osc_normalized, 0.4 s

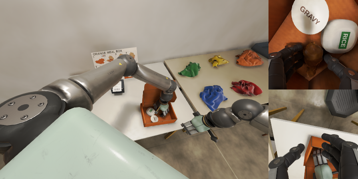R 460 -144 165, 10 18 -98, -88 48 0, 40, tips 0 -30 145, 23 28 147, 0 28 147, -23 28 147. L 528 51 26, 0 -1 -100, 20 98 -1, 51, tips 0 35 145, 23 -33 147, 0 -34 147, -23 -32 146. Base. Head 32 53. Camera 120 38 783, 51 32 -80, 52 -85 0

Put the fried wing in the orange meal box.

[0.000, 0.000, 0.000, 0.000, 0.000, 0.000, 0.37, 0.000, 0.000, 0.000, 0.000, 0.000, 0.000, 0.000, 0.000, 0.000, 0.000, 0.000, 0.000, -0.002, -0.003, 0.035, 0.000, 0.000, 0.000, 0.09, 0.000, 0.000, 0.000, 0.000, -0.006, 0.000, 0.000, 0.000, 0.000, 0.000, 0.000, 0.000, 0.000, 0.000, 0.000, 0.000, 0.000]
